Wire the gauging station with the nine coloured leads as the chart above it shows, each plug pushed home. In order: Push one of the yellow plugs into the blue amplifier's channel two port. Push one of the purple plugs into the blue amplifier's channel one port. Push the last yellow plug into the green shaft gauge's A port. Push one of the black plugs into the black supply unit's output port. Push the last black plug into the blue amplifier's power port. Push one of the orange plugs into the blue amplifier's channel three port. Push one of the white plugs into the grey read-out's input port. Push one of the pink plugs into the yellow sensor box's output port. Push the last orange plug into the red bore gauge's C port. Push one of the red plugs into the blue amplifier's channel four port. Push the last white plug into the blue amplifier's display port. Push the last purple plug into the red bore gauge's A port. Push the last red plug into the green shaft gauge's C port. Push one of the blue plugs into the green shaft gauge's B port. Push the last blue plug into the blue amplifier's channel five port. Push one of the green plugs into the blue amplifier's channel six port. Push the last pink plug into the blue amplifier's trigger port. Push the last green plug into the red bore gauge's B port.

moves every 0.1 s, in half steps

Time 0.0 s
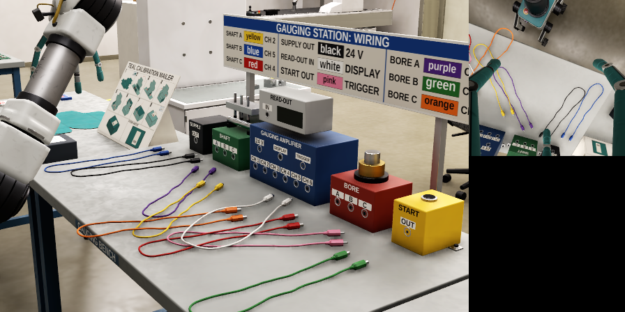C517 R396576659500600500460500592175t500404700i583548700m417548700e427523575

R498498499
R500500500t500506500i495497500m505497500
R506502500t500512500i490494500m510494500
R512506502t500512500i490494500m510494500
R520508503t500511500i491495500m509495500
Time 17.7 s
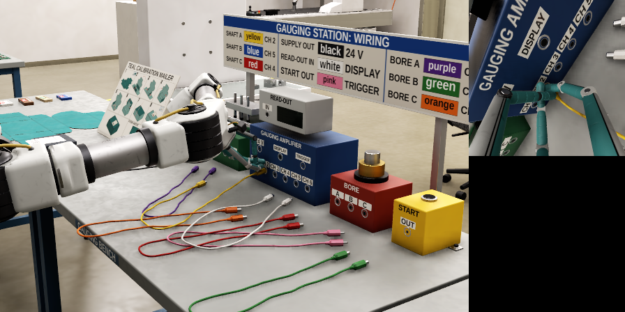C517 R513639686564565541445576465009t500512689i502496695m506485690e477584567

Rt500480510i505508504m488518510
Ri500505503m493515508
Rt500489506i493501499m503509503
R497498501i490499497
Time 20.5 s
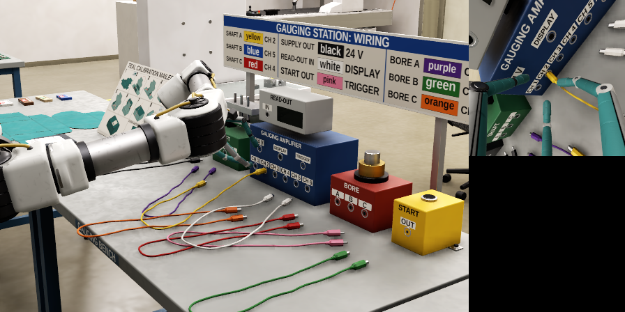C517 R504632683558568546448574457052t500458702i524514700m476514699e478580562

R380498544489456509500t500513498
R379508561487456508500t500511498
R378514569486456510500t500506499
R382512577488456511500
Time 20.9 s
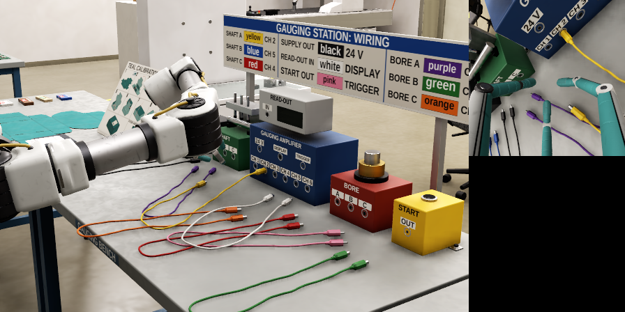C517 R481633693540574553459567438043t500472700i524514700m476514699e476581567

R384514582488454511500t500501500
R408520581489454509500
R436526578489454509500
R467528561491460508500
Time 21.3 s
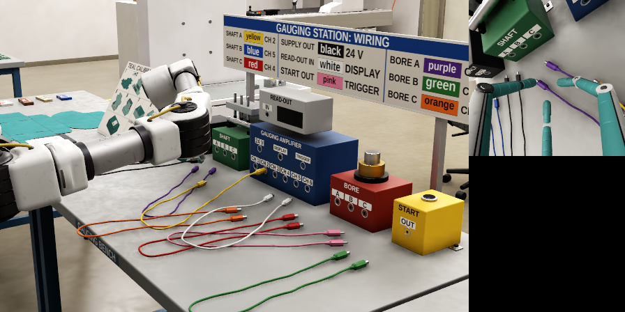C517 R466637706522580555473560425043t500472700i524514700m476514699e471585578

R488526542491466508500
R499514523494476504500
R501506511
hold
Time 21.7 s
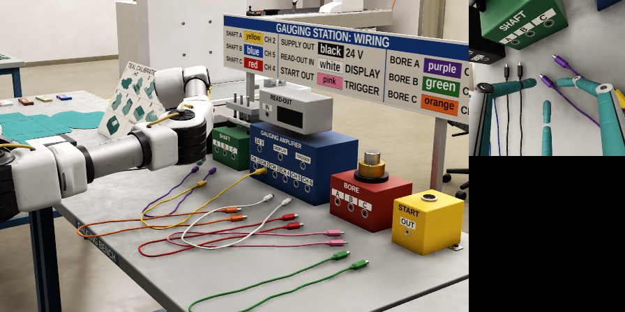C517 R465640710513583555481556420043t500472700i524514700m476514699e468590582

R497500501
hold
hold
R501514509500504500500t500504500i497498500m503498500
R502530520502510501500t500505500i496498500m504497500
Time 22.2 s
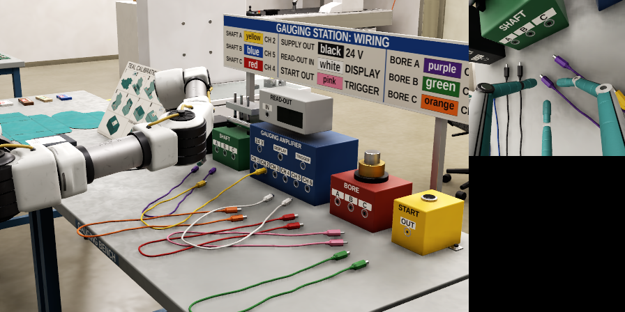C517 R465640710513582555481557420041t500473700i523513700m477514699e468590582

R504544527502512501500t500505500i496498500m504497500
R503544528500512500500t500505500i496498500m504498500
R504536520500510500500t500505500i496498500m504498500
R500530513t500505500i496498500m504498500
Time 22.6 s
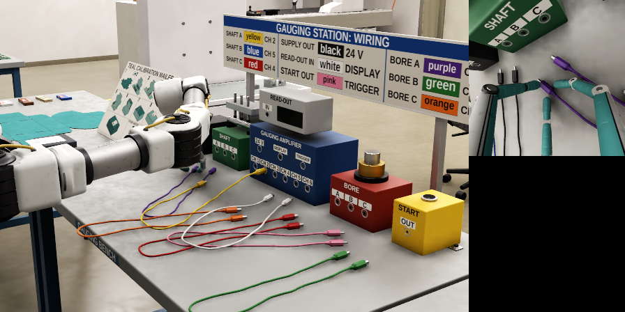C517 R467648714516582554475557421026t500481700i517510699m483510699e465593586

R501522504t500505500i496498500m504498500
R497516501t500505500i496498500m504498500
Rt500505500i496499501m504499501
Rt500501500i496500501m504500501
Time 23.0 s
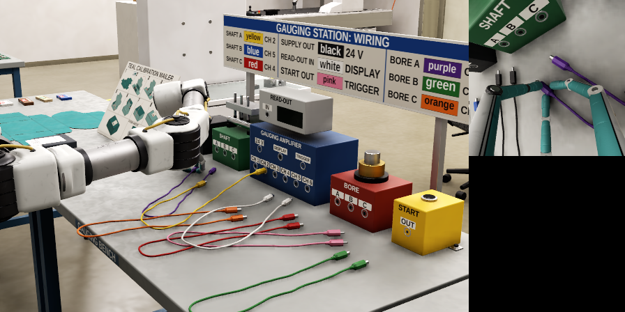C517 R467649715517582555475557422016t500485700i512505699m487505699e465594587

R499512502i496500501m500503501
Rt500500499i495499500m499503500
Rt500507498i494499498m507499498
Rt500510497i492498497m511497497
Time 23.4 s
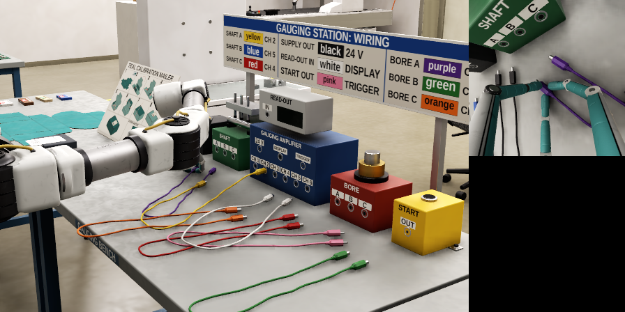C517 R467649715517582555475557422014t500484699i510503699m487504699e465595587

R497500503
R497490501t500509498m509497498
R497474501
R497458501
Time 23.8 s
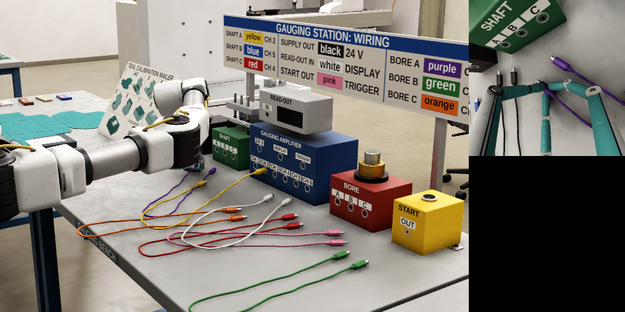C517 R467648715517582554475557422010t500490698i510504699m488505699e465594587

R496446501t500504499i490496496m512495496
R496446499i488495495m514494495
R496460499t500504498i486494494m515493494
Rt500506498i484495494m516493494
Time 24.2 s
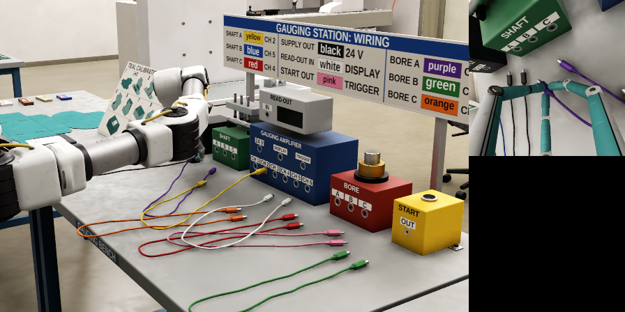C517 R467641715517582554475557422009t500490698i510503699m488504699e465590587

Rt500507498i483495494m517493493
Rt500507498i482494493m519493493
Rt500507498i481493493m520493492
Ri481494492
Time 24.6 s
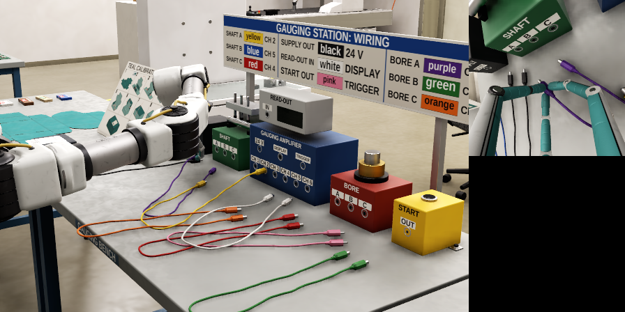C517 R467640715517582554475557422008t500491698i510503699m489504699e464589587

R503490497501504498500t500509497i477492490m524491490
R511474491504512495500t500510496i475491489m525490489
R528456480506524494500t500511496i474491489m527490488
R543442466511534491500i473491488m528490487
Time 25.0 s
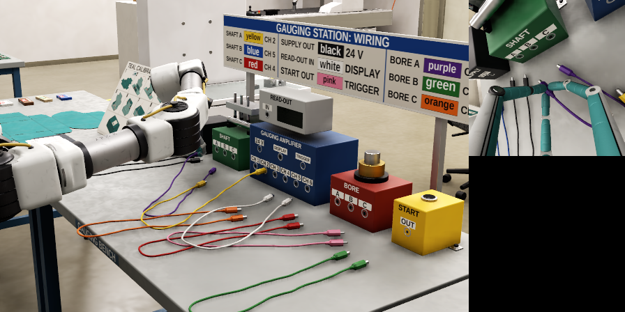C517 R470636713523581554470559425007t500493697i510504699m489504699e465587586

R560446446511542491500t500509497
R575460428514544490500i472491488
R582486413512546489500m527491488
R582512405512546489500i472492488
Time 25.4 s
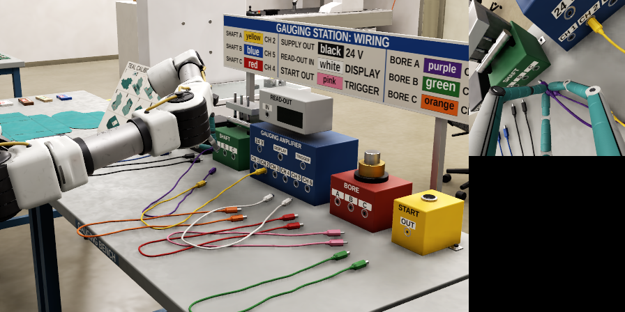C517 R483630702540575552457566439007t500493697i510504699m489504699e470580577

R571532412512546489500
R555552423512546489500i472493488m528492488
R541556446512544489500t500508497
R533546471509538491500i473493488m528493488e496510511
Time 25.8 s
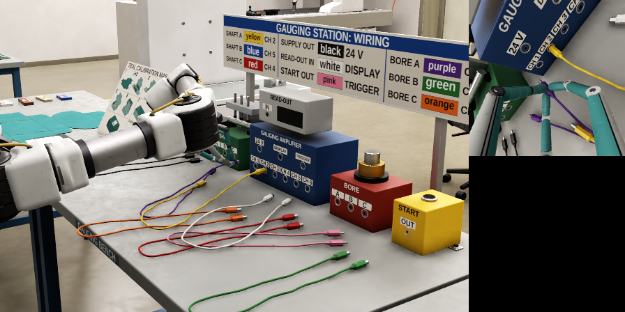C517 R494637689557569546447573456007t500494697i510504699m489505699e474580570

R528528490506530494500t500507498e489504520
R521512501e492506518
R511502504i472494488e494504511
R505500504t500506498
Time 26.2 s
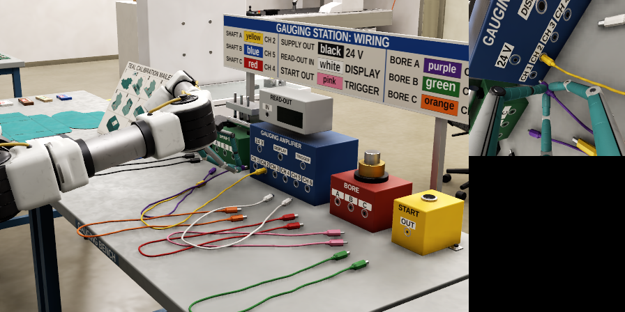C517 R498640689562567541445575463007t500494697i510505699m489505699e473581573

R501498503
R497498501501500498500m529493488
Rt500505499
hold
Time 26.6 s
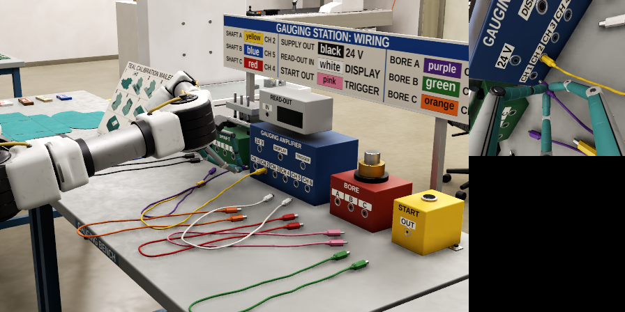C517 R498640689563566541445575463007t500493697i510505699m489505699e473581573

Ri471494488
Rm529493487
R503496505t500504498
R506496508500498500500
R509496509t500504499i471494487
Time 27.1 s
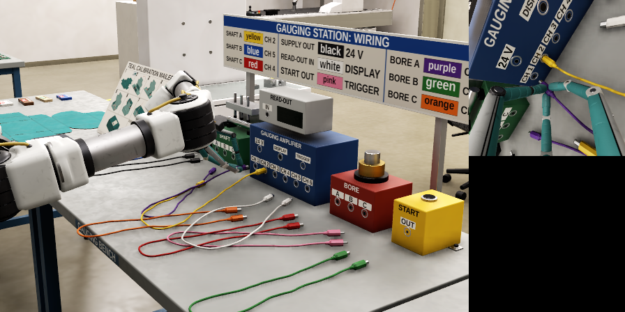C517 R499640689563566541445575463007t500493697i510505699m489505699e473581573

R511498510t500503499m530493487
R520500517
R524504523m530494487
R522506522
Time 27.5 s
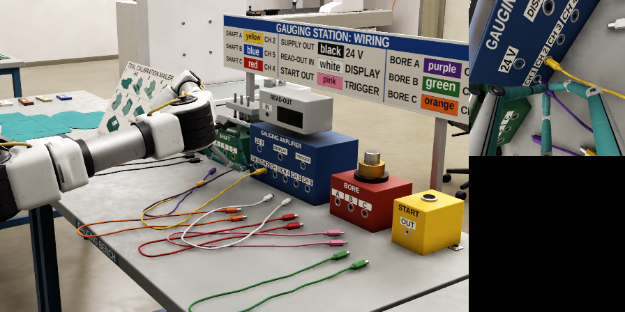C517 R502640692562566542445575463007t500493697i510505699m489505699e472582574

R515506518
R508502509
R506498506
R507496504
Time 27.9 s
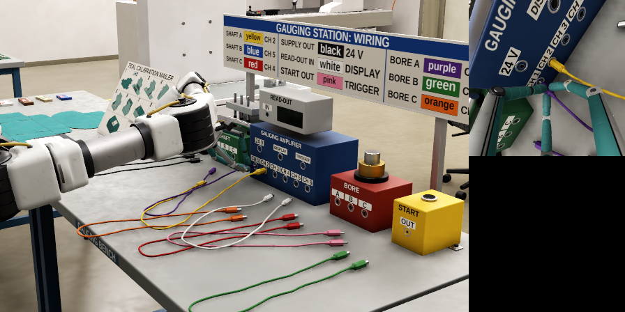C517 R504641694562566542445575463007t500493697i510505699m489506699e472583575

R507496504
Ri470494487
Rm530492487
R503498503503500499500
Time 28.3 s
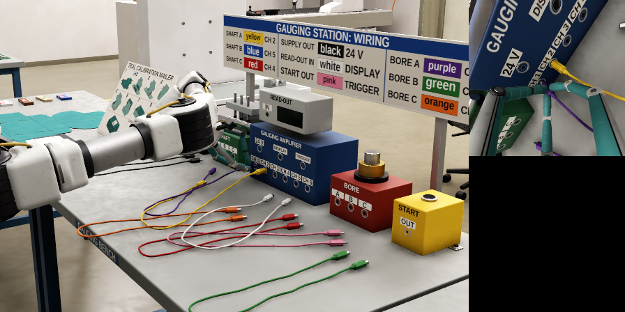C517 R505641694562566542445575463007t500494697i510506699m489507699e472583576

hold
hold
hold
Rt500508497i459486478m542485477
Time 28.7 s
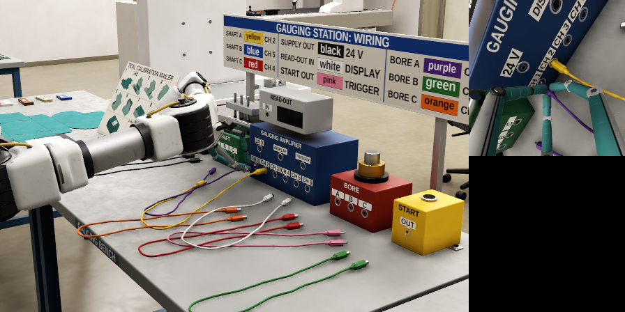C517 R505640694562566542445575463007t500494697i510506699m489507699e472583575

R505498504t500510497i457485477m544484476
R507498504i458486478m543485477
R509496505i460488479m541487478
R513496506t500508498
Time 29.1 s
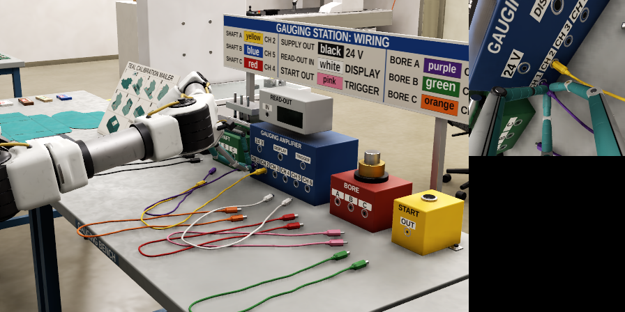C517 R505640694562566542446575463006t500496697i510506698m490507698e472583576

R518496508t500507498i459488479
R522496509
R524498510t500505498
R516500508
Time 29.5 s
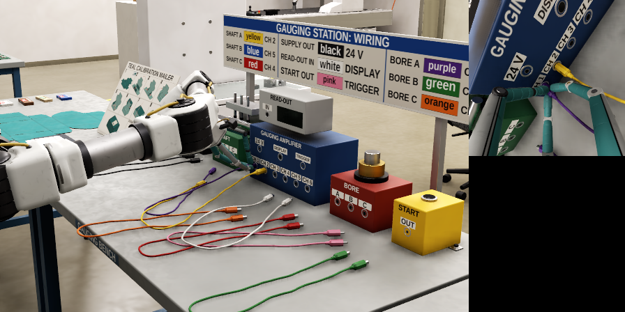C517 R507640695562566542445575463006t500498696i509508698m489509698e472583576

R506500502
R501498498t500503499m542485478
R497498497i459486478
hold
